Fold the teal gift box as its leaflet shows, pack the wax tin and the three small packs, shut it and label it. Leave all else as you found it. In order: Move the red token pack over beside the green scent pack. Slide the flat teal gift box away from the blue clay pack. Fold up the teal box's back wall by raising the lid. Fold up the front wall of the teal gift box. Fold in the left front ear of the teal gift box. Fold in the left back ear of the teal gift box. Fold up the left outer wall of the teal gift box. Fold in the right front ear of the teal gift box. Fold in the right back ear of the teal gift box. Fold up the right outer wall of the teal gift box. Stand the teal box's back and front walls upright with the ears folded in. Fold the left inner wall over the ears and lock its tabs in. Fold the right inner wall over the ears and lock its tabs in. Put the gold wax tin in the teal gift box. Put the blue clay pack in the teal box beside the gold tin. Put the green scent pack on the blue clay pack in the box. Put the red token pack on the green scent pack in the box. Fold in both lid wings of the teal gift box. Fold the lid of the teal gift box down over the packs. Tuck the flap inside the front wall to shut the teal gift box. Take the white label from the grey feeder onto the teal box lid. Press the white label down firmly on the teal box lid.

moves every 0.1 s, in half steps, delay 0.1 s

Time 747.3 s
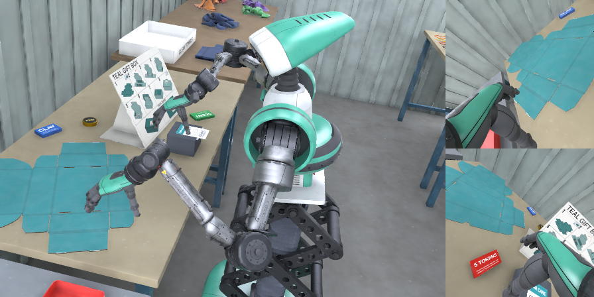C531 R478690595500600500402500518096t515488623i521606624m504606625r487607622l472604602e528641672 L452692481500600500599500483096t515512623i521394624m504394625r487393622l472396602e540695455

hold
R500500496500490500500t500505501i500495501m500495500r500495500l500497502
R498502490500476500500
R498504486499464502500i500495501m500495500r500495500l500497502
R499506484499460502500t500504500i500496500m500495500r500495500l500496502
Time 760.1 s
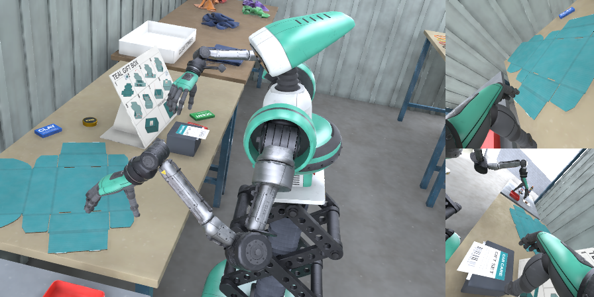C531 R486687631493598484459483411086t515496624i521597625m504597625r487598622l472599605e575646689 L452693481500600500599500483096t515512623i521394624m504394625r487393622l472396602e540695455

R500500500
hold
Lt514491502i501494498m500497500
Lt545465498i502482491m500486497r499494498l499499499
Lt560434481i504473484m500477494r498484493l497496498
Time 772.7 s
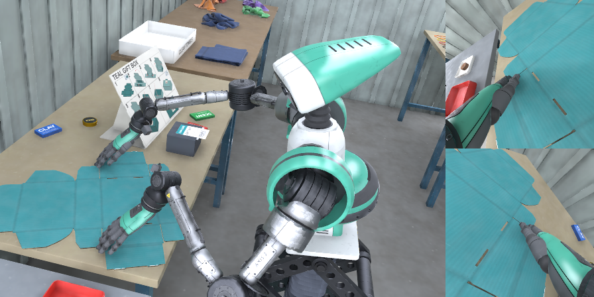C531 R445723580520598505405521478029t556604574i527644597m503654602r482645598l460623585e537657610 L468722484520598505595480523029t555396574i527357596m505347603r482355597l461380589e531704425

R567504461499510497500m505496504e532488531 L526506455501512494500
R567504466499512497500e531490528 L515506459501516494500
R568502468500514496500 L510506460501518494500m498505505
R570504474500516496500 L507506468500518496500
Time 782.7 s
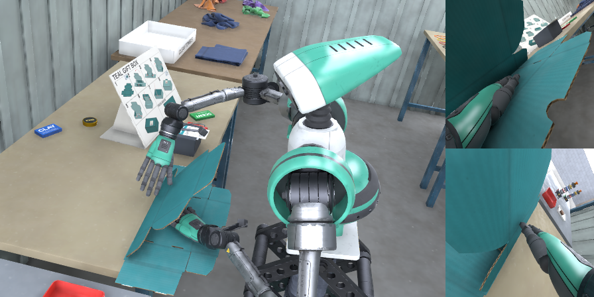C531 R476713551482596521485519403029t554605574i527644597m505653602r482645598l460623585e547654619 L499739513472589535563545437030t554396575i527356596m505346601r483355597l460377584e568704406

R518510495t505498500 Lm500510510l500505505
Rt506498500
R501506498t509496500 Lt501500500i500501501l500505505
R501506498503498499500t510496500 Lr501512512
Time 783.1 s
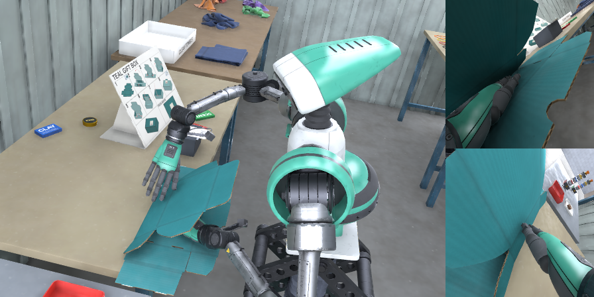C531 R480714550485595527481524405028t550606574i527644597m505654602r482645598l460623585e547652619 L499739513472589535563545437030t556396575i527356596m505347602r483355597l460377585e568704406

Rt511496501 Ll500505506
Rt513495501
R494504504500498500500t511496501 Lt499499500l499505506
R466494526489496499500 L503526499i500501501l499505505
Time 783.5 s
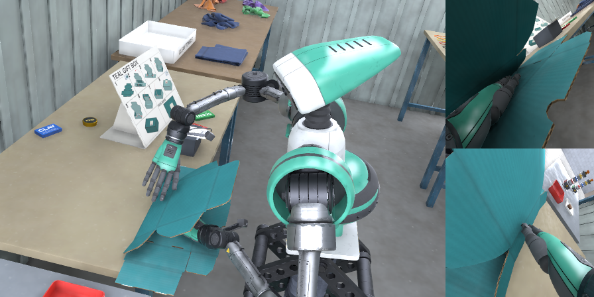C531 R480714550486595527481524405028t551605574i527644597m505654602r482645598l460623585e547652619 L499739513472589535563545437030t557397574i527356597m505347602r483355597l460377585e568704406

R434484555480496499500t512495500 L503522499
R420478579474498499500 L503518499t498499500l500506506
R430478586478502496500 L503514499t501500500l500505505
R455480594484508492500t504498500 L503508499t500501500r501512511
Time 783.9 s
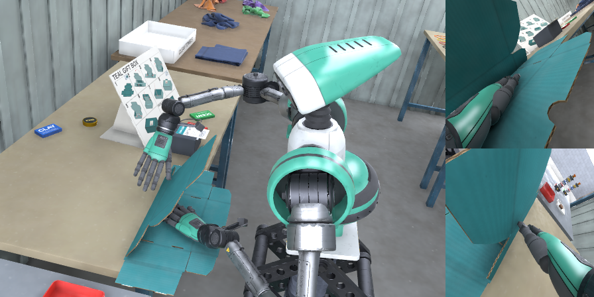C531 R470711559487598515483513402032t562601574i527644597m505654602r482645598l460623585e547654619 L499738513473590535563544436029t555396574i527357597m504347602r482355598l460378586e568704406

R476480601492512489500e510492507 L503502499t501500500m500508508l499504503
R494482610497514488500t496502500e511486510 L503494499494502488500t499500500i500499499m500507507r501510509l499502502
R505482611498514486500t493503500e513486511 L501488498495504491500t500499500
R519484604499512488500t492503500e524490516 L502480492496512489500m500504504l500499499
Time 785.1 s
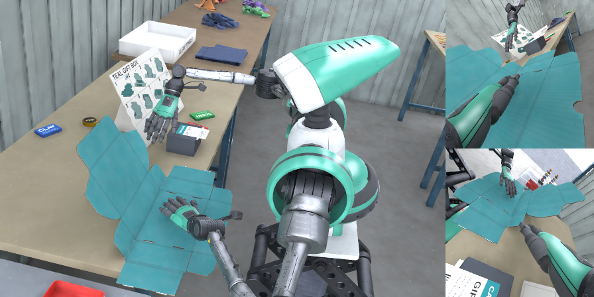C531 R475701606501600504471504405030t556604574i527644597m505654602r482645598l460623585e560651627 L500728508492593536551535422030t555396574i527356596m504347602r483357600l460377585e548687393

Lm500501500r500499499 B499500500
Lm500501501 B491501501
B476502504
B459504506
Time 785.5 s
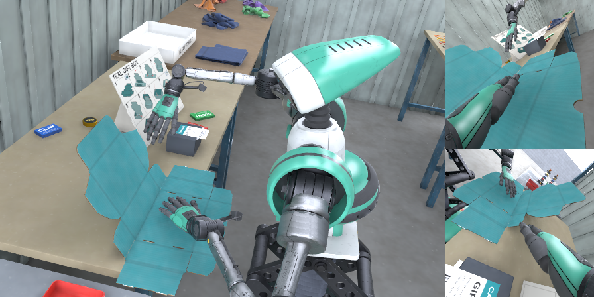C531 R475702606501600504470504405030t556604574i527644597m505654602r482645598l460623585e561651626 L500728507492593536551534421030t555396574i527356596m504346601r483355598l460377585e548686392

B448505507
B446505507
B452504507
B465503506
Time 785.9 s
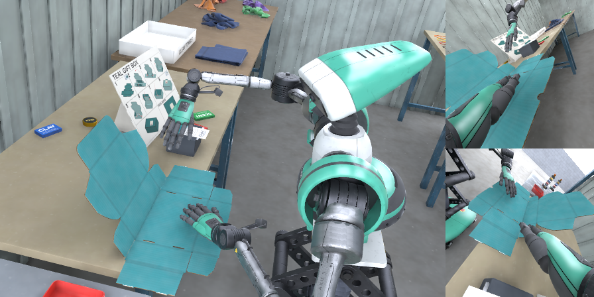C531 R495700597500600504472504404030t556604574i527644597m505654602r482645598l460623585e581651619 L522727499491593536553535423030t555396574i527356596m504346602r483355598l460377585e574686385

B482502503
hold
hold
hold
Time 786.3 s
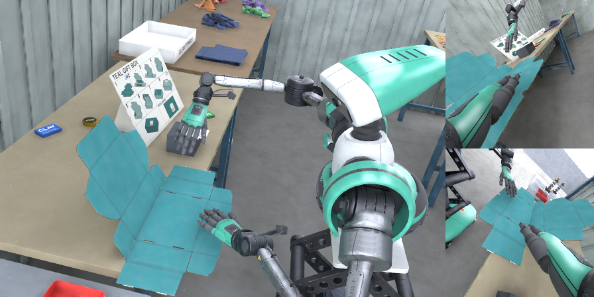C531 R501701594500600504473504404030t556604574i527644597m505654602r482645598l460623585e585651617 L528727496490593536553535423030t555396574i527356596m504346602r483355598l460377585e579686383

hold
hold
hold
hold
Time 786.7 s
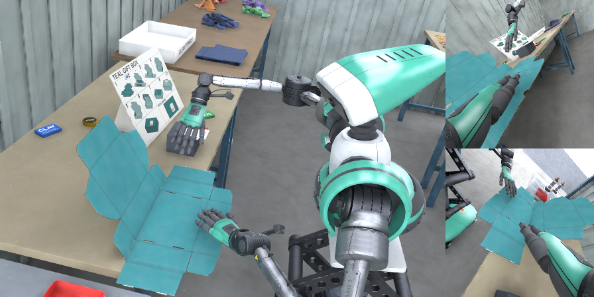C531 R500701594501600504473504404030t556604574i527644597m505654602r482645598l460623585e585651617 L528728497491593536553535423030t555396574i527356596m504346602r483355598l460377585e579686383

hold
hold
hold
Rt501499501i500499501
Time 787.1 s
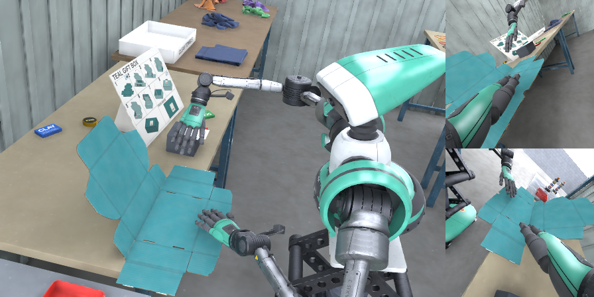C531 R500701594501600504473504404030t556604574i527644597m505654602r482645598l460623585e585651617 L527728497491593536554535423030t555396574i527356596m504346602r483355598l460377585e579686383

Rt515487508i498492508m500496504r500499501
Rt523460525i497484515m499484513r501492508l501498503
Rt508430542i495470523m499469520r503478517l505492509
Rt468411543i496470519m499462517r504474518l509486514
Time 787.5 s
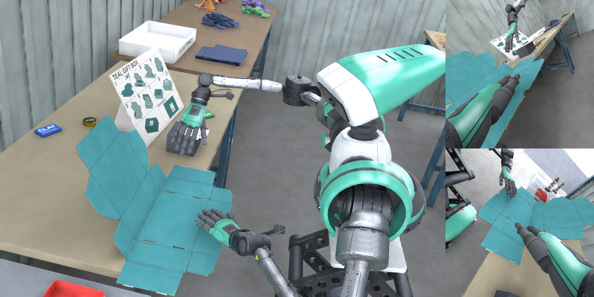C531 R500701594501600504473504404036t569591583i525636605m505648607r483643600l460623586e585651617 L527728497491593536554535423030t555396574i527356596m504346602r483355598l460377585e579686383

Rt444422527m500470510r504474515l510485513
Rt452451509r502483508
Rt472481499m500493501r501489504l503494504
Rt488490497i500498501
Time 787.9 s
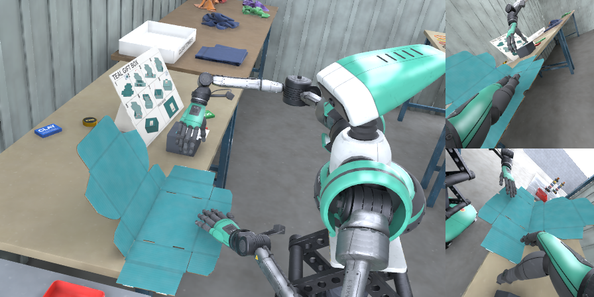C531 R500701594501600504473504404095t528498626i521607623m504609625r487612620l471607600e585651617 L528728497491593536554535423030t555396574i527356596m504346602r483355598l460377585e579686383

Rt494494498r500498501l501499501
Ri500500501
hold
Rt499500500
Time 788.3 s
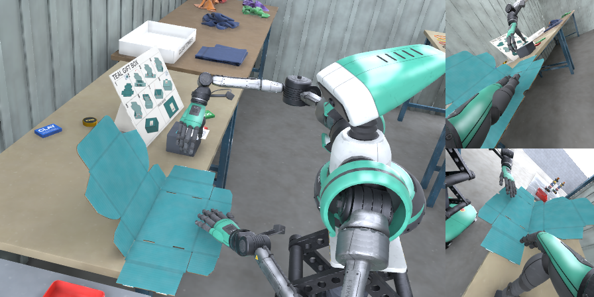C531 R500701594501600504473504404096t516488623i521606624m504606625r487607622l472605602e585651617 L528728497491593536554535423030t555396574i527356596m504346602r483355598l460377585e579686383

R501500485t499509501i500496501m500495500r500495500l500497502 L508500497500504500500
R499502446497502501500t499512501i500491501m500489500r500490500l500493504 L528500491499514497500
R499504409t500508501i500490500m500489500r500489500l501491504 L547498485499524493500
R498506393497502501500t500505500m500495500r500496500l501496502 L555498482499528493500
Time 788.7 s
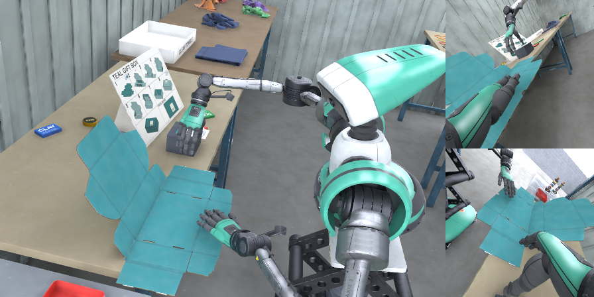C531 R500702590501600503473504404091t515495624i521600626m504601625r487602622l472602604e585651617 L530728496493593536551534421030t555396574i527356596m504346602r483355598l460377585e578684382

R497506390497502501500m500497500r500497500l500498501 L556500480499528493500
R498506393496502500500r500498500l500499501e478500490 L555500482499528493500
R497506394496502500500 L552502483500528491500
R494508397 L547504485501524494500
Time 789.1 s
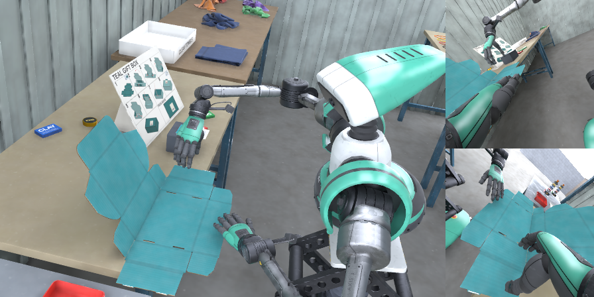C531 R499703568501600502471502404079t515500624i521593625m504594625r487595622l472596606e582652616 L541728492504594535536532412030t555396574i527356596m504346602r483355598l460377585e575673377

R490516400497502501500 L540514486501520494500
R484524404 L531524491502516496500
R478530407497500501500e452512466 L520536494502512496500
R472534411e448510460 L512544497503508499500
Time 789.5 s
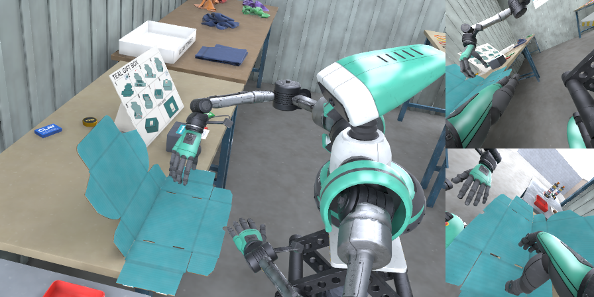C531 R496707545500600500470500405079t515500624i521593625m504594625r487595622l472595607e571655609 L551731490513593535522531408030t555396574i527356596m504346602r483355598l460377585e575670376

R468538414499500502500 L507548499503504499500
R465540415 L505550498502502501500
R470540424 L505548498502502501500
R479538446 L502542501
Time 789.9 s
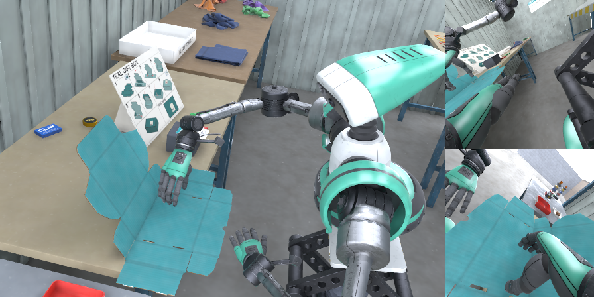C531 R490715527500600500470500404079t515500624i521593625m504594625r487595622l472595607e560659598 L552741489514592536520532408030t555396574i527356596m504346602r483355598l460377585e576675377

R488536470 L497534501502502501500
R494534488 L495530502
R499528497 L485526504500500500500
L461528512
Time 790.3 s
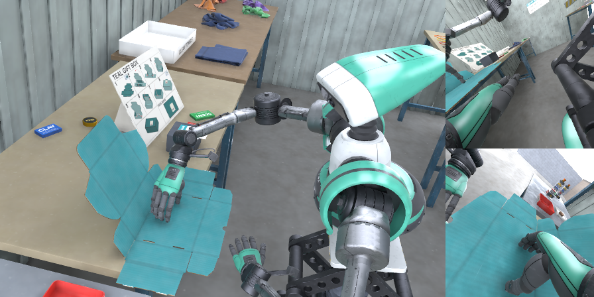C531 R487721521500600499470499405079t515500624i521593625m504594625r487595622l472595607e558661595 L552748489514592536519534408030t555396574i527356596m504346602r483355598l460377585e576678379

R503516504 L438530519
L427530523
Rm500502501 L437516521
L460490514501498498500
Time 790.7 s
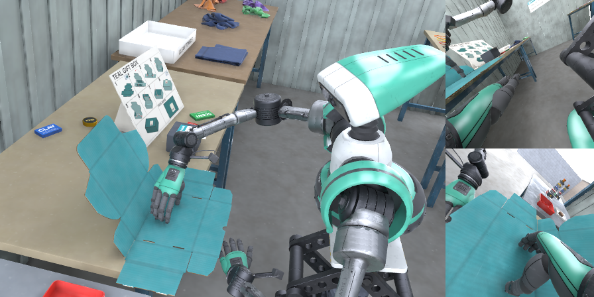C531 R487721521499600500470499405079t515499624i521593625m504593624r487595622l472595607e558662595 L542754493515592536519533408030t555396574i527356596m504346602r483355598l460377585e574686385

Rt500502501 L485460508500496496500
Rm500503502 L503438504500494496500
L513426502500492496500
L513422502500492496500e493452472
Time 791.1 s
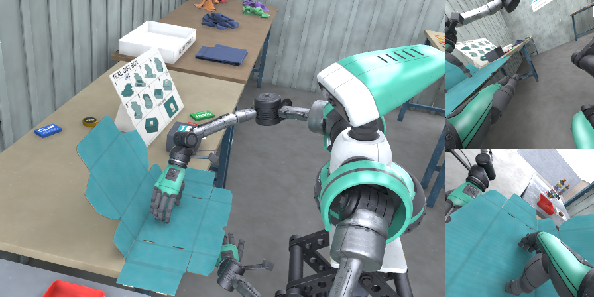C531 R487721521499600500470499405079t515499624i521593625m504593625r487595622l472595607e558662595 L537747495516592537522533408030t555396574i527356596m504346602r483355598l460377585e571686386

L506420505498488495500
Rt500502500m500504501 L496418509495484497500
L486420511491482500500
L472424511484480506500
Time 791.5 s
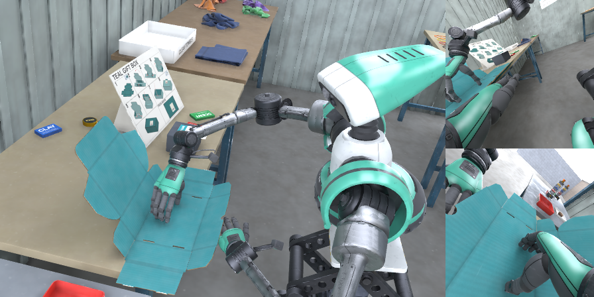C531 R487721521499600499470499405079t515499625i521593625m504593626r487595622l472595607e558661595 L539732496516592537531531410030t555396574i527356596m504346602r483355598l460377585e570677381

L456434514477480511500
Rm500504500 L439448515472482513500l500499498
R503522504 L429462515470486512500l499497496
Rm501504500 L428478512467492509500l497496496
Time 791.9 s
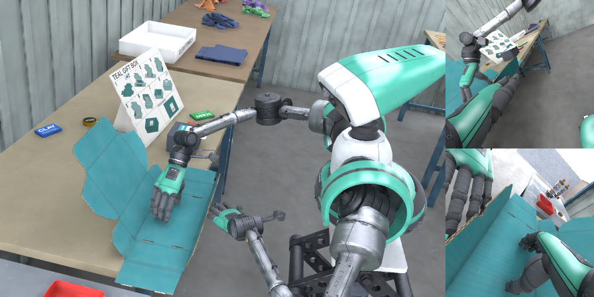C531 R487721521499600499470499405078t514501624i521593625m503595625r487595622l472595607e558661595 L530718498506597522542518411030t555396574i527356596m504346602r483356598l463382590e562680387

L436492509464496505500l495494493
Rt501500500 L444502506462500502500l495494493
L456506503465502499500r497499498
Rm502502500 Ll500500499
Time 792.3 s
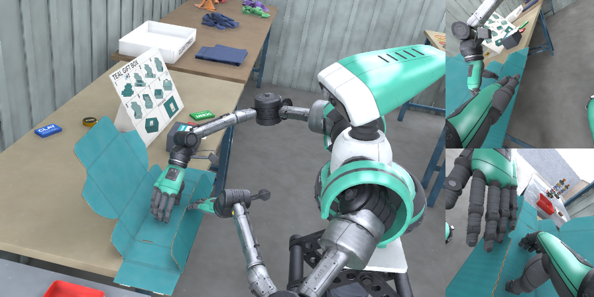C531 R487721521499600500470499405078t515501624i521593625m503595625r487595622l472595607e558661595 L519716499503600502544500410030t555396574i527356596m504346602r486356599l459376584e552683396

Rm502502501 L491506500492500498500r495498498l501502503
Lr494499499
L501504485502502496500r494499499l501501502
Rt501500501 L513496444509510495500r493499498l501501501
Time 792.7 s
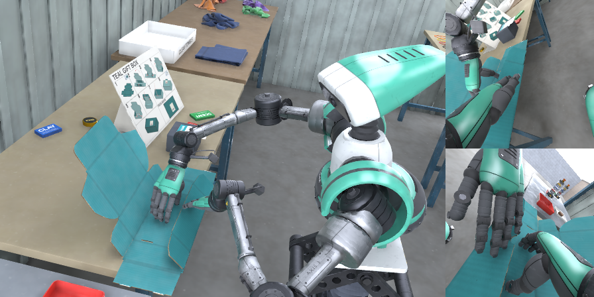C531 R487721521499600500470499405079t515500624i521593625m504595625r487595622l472595607e558661594 L517716498502600493543493410030t555396574i527356596m504346602r487355598l459376584e548683400

Rm501501501 L525490406514518494500r493499499l500500499
Rt501499500 L531490389519522493500r494500500l500500499
L531496389520520492500l500501500
L528508391516518490500r500501502l500501501
